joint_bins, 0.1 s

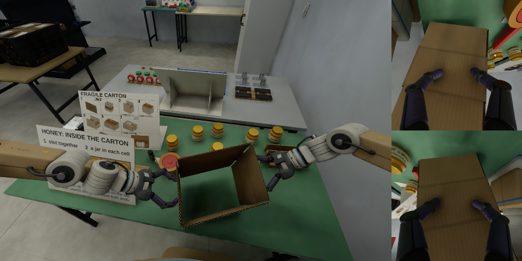R joints 71 36 -95 72 -50 34 -69, 402 -139 181, -16 72 -67, -96 -28 -8, 64, tips 0 -42 146, 0 39 146. L joints 70 55 -116 123 -8 -16 -35, 316 121 179, 27 -68 -68, 95 29 8, 55, tips 0 36 146, 0 -35 145. Torso joints 607. Base. Camera 96 13 717, 68 11 -72, 16 -99 0

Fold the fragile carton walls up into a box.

132 113 116 103 122 145 124 128 128 128 128 128 128 128 128 127 129 121 125 140 137 122 128 128 128 128 128 128 128 128 128 128
